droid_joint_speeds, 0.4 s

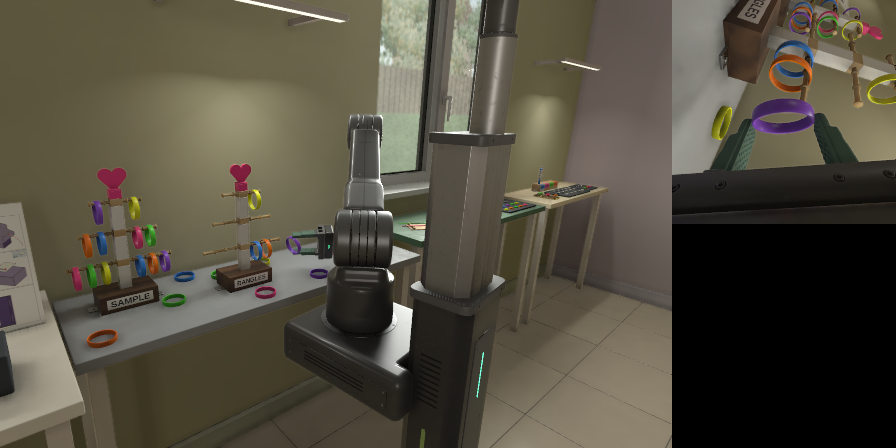R joints 52 70 75 80 95 103, 509 -234 100, 66 75 -3, -26 26 93, 60. Torso joints 451. Base. Camera -419 636 522, 63 -73 -27, -75 -66 3

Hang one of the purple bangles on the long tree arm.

[-0.04, 0.02, 0.13, 0.38, 0.00, 0.38, 0.50, 0.000, 0.000, 0.000, 0.000]
